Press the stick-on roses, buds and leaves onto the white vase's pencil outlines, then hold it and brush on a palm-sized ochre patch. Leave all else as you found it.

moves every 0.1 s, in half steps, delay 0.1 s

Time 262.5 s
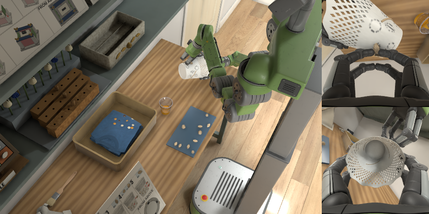C552 R571864607411486457476434571112t518435647i518564647m482564647r482438647e638821577 L550846603475594522436501423009t519514631i518489632m482493630r482507630e583802515

Ri502461501m502459501r502538501 L500488494t500504500i500496500m500497500r500503500
Ri502461501m502459501r502537501 L497486490t500506499i500492499m500491500r500510500
Ri502461501m502459501r502537501 L489492483t500503499i500494499m500491500
Ri502461501m502459501r502537501 L486500483t500501499
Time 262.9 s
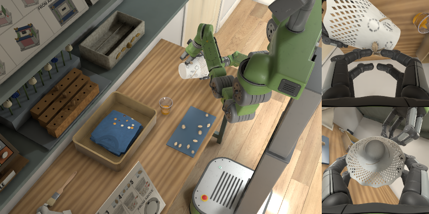C552 R571864607411486457476434572112t518435647i518564647m482564647r482438647e638821577 L549845602475594522436501423019t519519631i518484631m482487630r482513630e583802515

Ri502461501m502459501r502538501 L492504488t500499500
Ri502461501m502459501r502538501 L498506494
Ri502461501m502459501r502537501 L500508497
Ri502461501m502459501r502538501 L502506499
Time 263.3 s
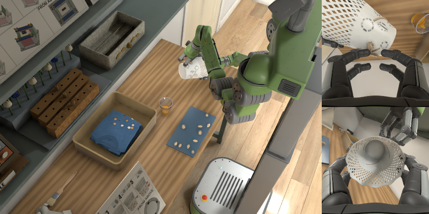C552 R571864606411486457476434572112t518435647i518563647m482564647r482438647e638821577 L547846600475594522436501423021t519519631i518482630m482482630r482518630e582803513

Ri502461501m502459501r502538501
Ri502461501m502459501r502538501 L502498496
Ri502461501m502459501r502538501 L502492496
Ri502461501m502459501r502538501 L506490500
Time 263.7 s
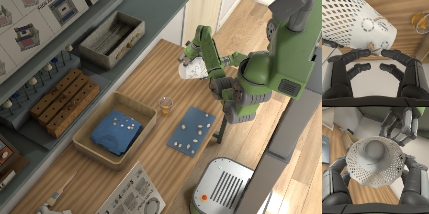C552 R571864607411486457476434571112t518435647i518564647m482564647r482438647e638821577 L547846600475594522436501423021t519519631i518482631m482482630r482518630e582803513

Ri502461501m502459501r502538501 L512494505
Ri502461501m502459501r502537501 L512500505
Ri502461501m502459501r502537501 L507506502
Ri502461501m502459501r502538501 L502508499
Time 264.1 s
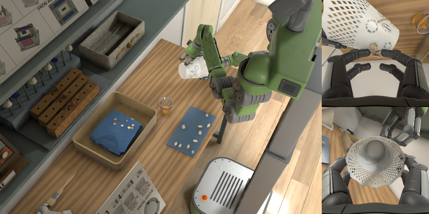C552 R571864607411486457476434572112t518435647i518564647m482564647r482438647e638821577 L549846602475594522436501423021t519519631i518482631m482482630r482518630e583803514

Ri502461501m502459501r502538501
Ri502461501m502459501r503538501
Ri502461501m502459501r503537501 L500498494
Ri502461501m502459501r503537501
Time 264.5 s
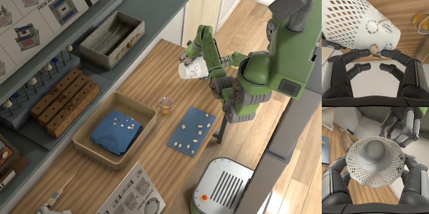C552 R571864607411486457476434572112t518436647i518564647m482564647r482438647e638821577 L549847602475594522436501423021t519519631i518482631m482482630r482518630e583803514

Ri502461501m502459501r503538501
Ri503461501m502459501r503538501
Ri503461501m503459501r503538501
Ri503461501m503459501r503537501 L499498493
Ri503461501m503459501r503537501 L498498491
Ri503461501m503459501r503538501
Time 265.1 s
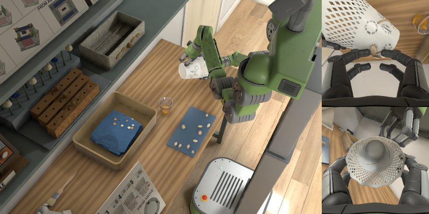C552 R571864607411486457476434572112t518435647i518564647m482564647r482438647e638821577 L549847601475594522436501423021t519518631i518482631m482482630r482518630e583803513

Ri503461501m503459501r503538501 L500496494
Ri503461501m503459501r503538501
Ri503461501m503459501r503537501
Ri503461501m503459501r503537501
Ri503461501m503459501r503537501
Ri503461501m503459501r503538501
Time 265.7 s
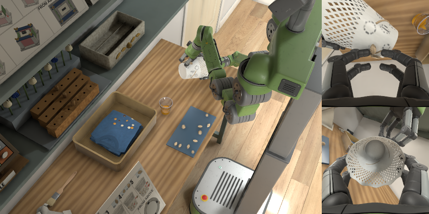C552 R571864607411486457476434572112t518435647i518564647m482564647r482438647e638821577 L549846601475594522436501423021t519518631i518482631m482482630r482518630e583803513

Ri503461501m503459501r503538501 L500498497
Ri503461501m503459501r503537501 L502496499
Ri503461501m503459501r503537501 L504492502
Ri503461501m503459501r503538501 L508490509
Ri503461501m503459501r503538501 L512490524
Ri503461501m503459501r503537501 L511494525
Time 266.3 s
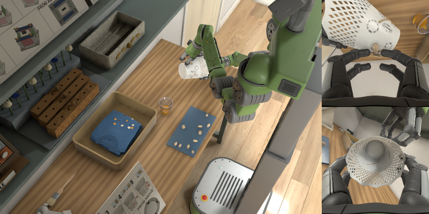C552 R571864606411486457476434572112t518435647i518564647m482564647r482438647e638821577 L550845602475594522436501423021t519519631i518482631m482482630r482518630e583803514

Ri503461501m503459501r503537501 L506500513
Ri503461501m503459501r503537501 L501504502
Ri503461501m503459501r503538501 L502508496
Ri503461501m503459501r503538501 L502506496501500502500
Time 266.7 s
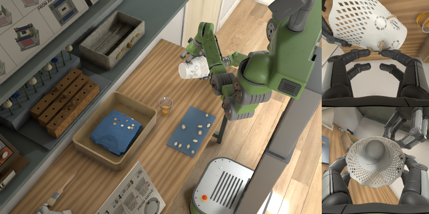C552 R571864607411486457476435572112t518435647i518563647m482564647r482438647e638821577 L551846606475594522436501423021t519519631i518482631m482482630r482518630e583801517

Ri503461501m503459501r503538501
Ri503461501m503459501r503538501 L502500496t500499500
Ri503461501m503459501r503538501 L502492496e498502504
Ri503461501m503459501r503538501 L499492490e499506498
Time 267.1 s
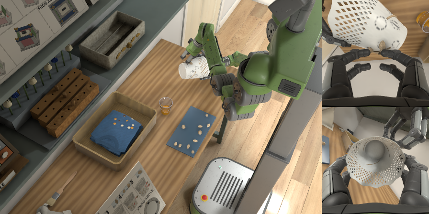C552 R571864607411486457476434572112t518436647i518564647m482564647r482438647e638821577 L551846605475594522436501423021t519518630i518482631m482482630r482518630e583801517

Ri503461501m503459501r503537501 L498494479e498510488
Ri503461501m503459501r503537501 L498500476e500508484
Ri503461501m503459501r503538501 L498506486e499506493
Ri503461501m503459501r503538501 L500508494e498502501
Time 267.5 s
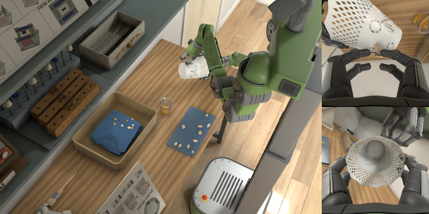C552 R571864607411486457476434572112t518435647i518564647m482564647r482438647e638821577 L550845602475594523436501423020t519518630i518482631m482482630r482518630e583803515

Ri503461501m503459501r503538501 L502506499e498502504
Rt499529503i503461501m503459501r503537501
Ri503461501m503459501r503537501
Ri503461501m503459501r503538501
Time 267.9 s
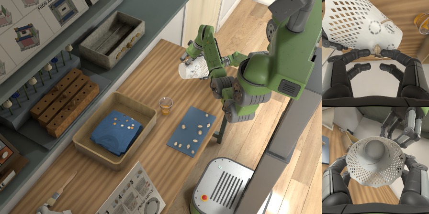C552 R571864607411486457476435572112t518435647i518564647m482564647r482438647e638821577 L550847603474594522436501423020t519518630i518482631m482482630r482518630e583804515

Ri503461501m503459501r503538501
Ri503461501m503459501r503538501
Ri503461501m503459501r503537501
Ri503461501m503459501r503537501
Ri503461501m503459501r503538501 L504498499
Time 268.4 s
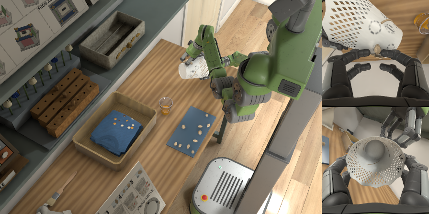C552 R571864607411486457476434572112t518435647i518564647m482564647r482438647e638821577 L550847603474594522436501423020t519518630i518482631m482482630r482518630e583804515

Ri503461501m503459501r503538501 L506498500
Ri503461501m503459501r503538501
Ri503461501m503459501r503537501
Ri503461501m503459501r503537501 L502498499
Ri503461501m503459501r503538501
Ri503461501m503459501r503538501
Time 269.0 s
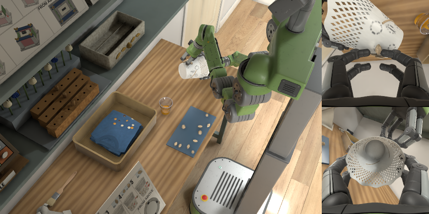C552 R571864607411486457476435572112t518435647i518564647m482564647r482438647e638821577 L551847603474594522436501423021t518518631i518482631m482482630r482518630e583803515

Ri503461501m503459501r503537501
Ri503461501m502459501r503537501
Ri502461501m502459501r503537501
Ri502461501m502459501r502538501
Ri502461501m502459501r502538501 Lt499499500
Ri502461501m502459501r502537501 L503498497
Ri502461501m502459501r502537501 L503496497
Ri502461501m502459501r502537501
Ri502461501m502459501r502537501
Ri502461501m502459501r502537501 L500498497
Ri502461501m502459501r502537501 L499500496t500499499
Ri502461501m502459501r502537501 L498500494
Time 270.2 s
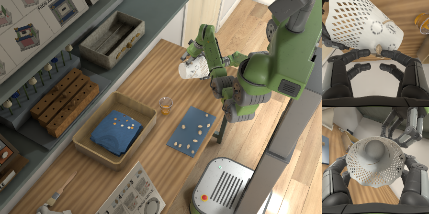C552 R571864607411486457476435572112t518435647i518564647m482564647r482438647e638821577 L551846603474594522436501423021t518518631i518482631m482482630r482518630e583803515

Ri502461501m502459501r502538501
Ri502461501m502459501r502538501 Lt501499500
Ri502461501m502459501r502538501 Lt501500500
Ri502461501m502459501r502537501 L504498499
Ri502461501m502459501r502537501
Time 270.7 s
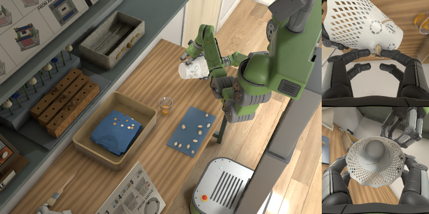C552 R571864607411486457476434572112t518435647i518564647m482564647r482438647e638821577 L551846603474594522436501423021t519518630i518482631m482482630r482518630e583803515

Ri502461501m502459501r502538501
Ri502461501m502459501r502538501
Ri502461501m502459501r502538501
Ri502461501m502459501r502538501 Lt500499500
Ri502461501m502459501r502538501
Ri502461501m502459501r502538501
Ri502461501m502459501r502538501
Ri502461501m502459501r502538501 Lt500502500i500497500m500497500r500503500
Ri502461501m502459501r502538501 L499500496t499508501i500493500m500493500r500507500
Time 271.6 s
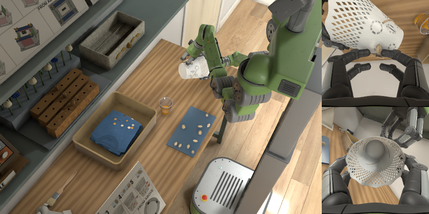C552 R571864607411486457476434572112t518435647i518563647m482564647r482438647e638821577 L551846603474594522436501423022t519519631i518481631m482482630r482518631e583803515

Ri502461501m502459501r502538501 L496498493t499509501
Ri502461501m502459501r502537501 L496490493t500505500m500495500
Ri502461501m502459501r502537501 L499480493t500500499
Ri502461501m502459501r502538501 L508466485499506498500
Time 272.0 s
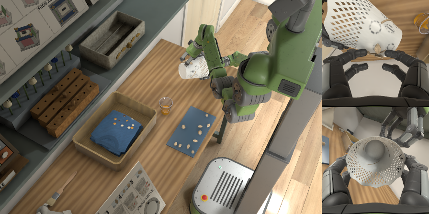C552 R571864607411486457476434572112t518435647i518564647m482564647r482438647e638821577 L550845602475594523436501423036t518526631i518475631m482475630r482525631e583803515

Ri502461501m502459501r502538501 L522458471497516497500t500499500
Ri502461501m502459501r502538501 L543470443492532494500
R502498496500500500500i502461501m502459501r502537501 L560494413488546492500
R502496496492500496500i502461501m502459501r502537501 L562528397487556490500
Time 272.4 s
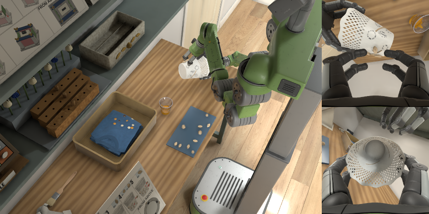C552 R571864607411486457476435572112t518435647i518564647m482564647r482438647e638821577 L558840592482596523422500437035t518525631i518475631m482475630r482525631e585804506

R502496496482498491500i502461501m502459501r502538501 L557556400489558491500
R500498497474496488500i502461501m502459501r502538501 L546582409492556494500
R499498498470496486500i502461501m502459501r502538501 L538596418496554495500
R499498498470496486500i502461501m502459501r502537501 L533606425502550496500
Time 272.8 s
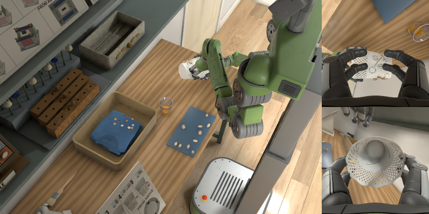C552 R571864606411486457469449580112t518435647i518564647m482564647r482438647e638820577 L568854574495597522404502472035t518525631i518475631m482475630r482525631e589814488

R500498497475496489500i502461501m502459501r502537501e500504497 L533608430506546498500e512528446
R500498497486498493500i502461501m502459501r502537501 L535610433510542502500
Ri502461501m502459501r502538501 L536610438514540504500
Ri502461501m502459501r502538501 L536610443515534503500
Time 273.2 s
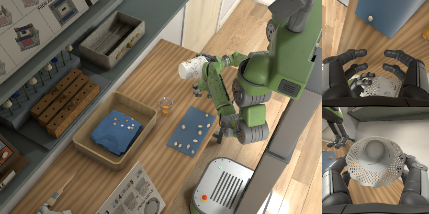C552 R571864607411486457465461585112t518435647i518564647m482564647r482438647e638821577 L574874563502596527400502499035t518525631i518475631m482475630r482525631e592819474

Ri502460501m502459501r502537501 L532602454513528502500
R502498499i502460501m502459501r502537501 L521580469510520502500
Ri502461501m502459501r502537501 L513552484504512502500
Ri502461501m502459501r502538501 L505526493
